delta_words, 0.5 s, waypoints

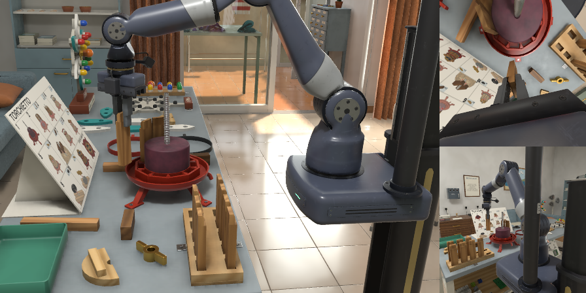R -232 357 1134, 0 100 0, 89 0 -45, 15. Base. Camera 587, 1 35 94, 100 -2 0

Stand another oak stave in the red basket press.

R right 24 down 16 away 77 ccw 33 close 15 B500500500
